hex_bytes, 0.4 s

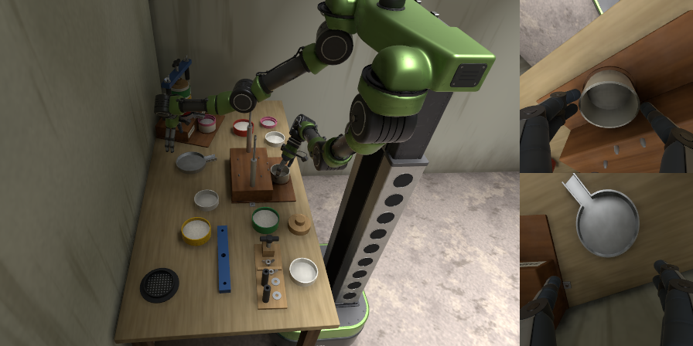R -331 1005 1292, 0 100 0, -18 0 -98, 126, tips 0 -75 146, 12 74 147, -12 74 147. L 170 1070 1196, -15 98 9, -50 0 -87, 86, tips 0 57 145, 12 -44 146, -12 -48 147. Base. Camera 1135, 4 68 73, 100 -6 0

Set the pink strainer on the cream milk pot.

8008008008008008000008008008008008008008008008007F97B665F8AE802A992D3800816802800752800800786800800800800
